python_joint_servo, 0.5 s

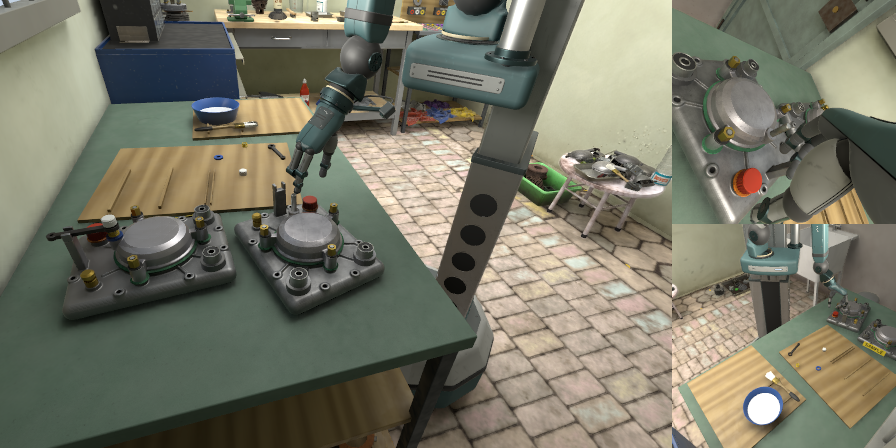R joints -71 41 131 -30 -15, 204 427 908, 16 -2 -99, 13 99 0, 48, tips 15 8 126, 19 88 127, 4 55 111. Torso joints 747. Base. Camera -133 946 1251, 38 -71 -59, -86 -50 6
arm.servo_j([-1.233, 0.717, 2.290, -0.527, -0.263])
arm.gripper.move(0.048)
arm.move_thumb(0.015, 0.008, 0.126)
arm.move_index(0.019, 0.088, 0.127)
arm.move_middle(0.004, 0.055, 0.111)
torso.move(0.747)
base.move(0.000, 0.000, 0.000)

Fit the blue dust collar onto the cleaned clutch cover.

arm.gripper.move(0.071)
arm.move_thumb(0.015, -0.012, 0.123)
arm.move_index(0.015, 0.105, 0.124)
arm.move_middle(0.006, 0.043, 0.074)
base.move(0.000, 0.000, -0.001)
